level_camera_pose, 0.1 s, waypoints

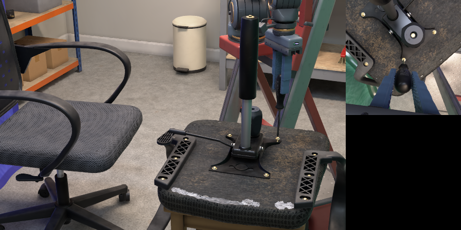R 310 631 1600, 0 100 -1, -38 1 92, 33. Camera 1443, -1 41 91, 100 2 0
R577658650500600499462501592033

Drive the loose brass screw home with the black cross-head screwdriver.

R578658650500600499411501545023
